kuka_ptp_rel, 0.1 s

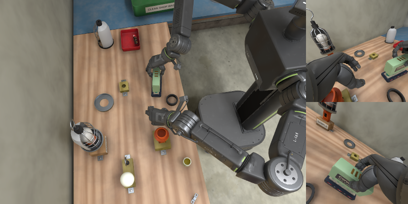R joints 112 30 -114 111 -116 67 -78, 539 -62 104, 2 12 -99, 98 -19 0, 28, tips 12 18 104, 20 58 105, 6 59 105, -9 35 47, -18 35 43. L joints 105 56 -104 104 95 -39 49, 559 134 157, -9 -52 -85, -98 19 0, 30, tips 12 -18 105, 20 -61 106, 6 -61 106, -8 -34 56, -18 -33 50. Torso joints 631. Base. Camera 594 452 959, -2 -41 -91, -99 14 -4

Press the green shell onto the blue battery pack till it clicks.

R: PTP_REL {A1 -0.55, A2 -0.06, A3 -0.26, A4 0.01, A5 -0.75, A6 -0.18, A7 0.45}
R: GRIP(13.5)
L: GRIP(30.5)
